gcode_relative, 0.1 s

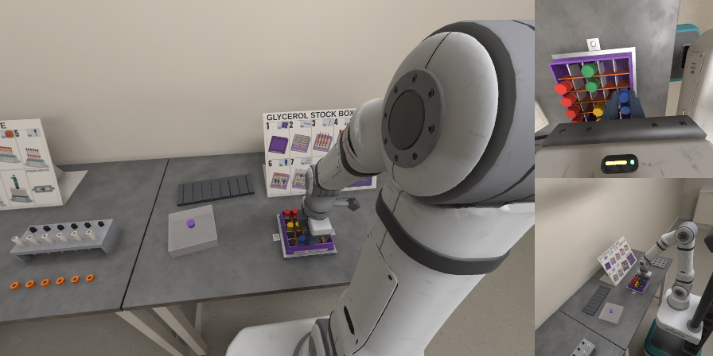R 353 -28 865, 0 0 -100, -100 1 0, 18. Base. Camera 5 140 1439, 73 -9 -68, -12 -99 0

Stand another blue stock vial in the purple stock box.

G91 G1 X0.0 Y0.0 Z0.0 A0.0 B0.0 C0.0 S28.7
